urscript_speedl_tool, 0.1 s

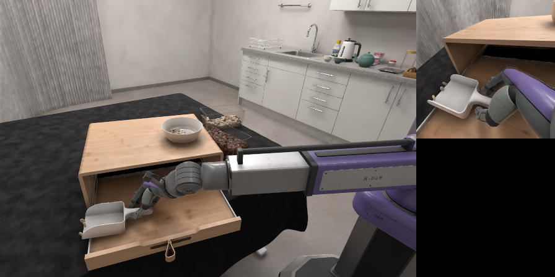R -200 530 521, -57 76 -31, -35 12 93, 36, tips 15 22 122, 23 73 123, 6 73 123, -9 32 78, -18 32 70. Camera 594, 2 47 88, 100 -4 0

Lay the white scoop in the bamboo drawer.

speedl(in_tool([0.095, -0.046, -0.108, 0.00, 0.00, 0.00]), a=5)
rq_move(153)
set_thumb([-0.001, -0.013, -0.002])
set_index([0.000, 0.014, 0.002])
set_middle([0.000, 0.010, 0.000])
set_ring([0.000, 0.000, 0.000])
set_little([0.000, 0.000, 0.000])
